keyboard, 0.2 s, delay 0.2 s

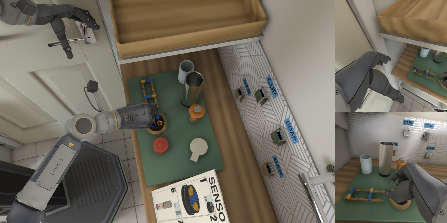R -48 704 300, 28 80 54, 95 -29 -7, 7, tips 15 31 125, 15 63 125, 7 44 74, -10 40 66, -21 39 59. L -229 544 434, 38 90 -22, -49 -1 -87, 96, tips 15 12 123, 21 -106 124, 4 -106 125, -13 -107 122, -28 -104 102. Base. Camera 786, 2 93 37, 100 -2 0

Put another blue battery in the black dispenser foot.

R> a5 f3 w20 k9 q11 l8
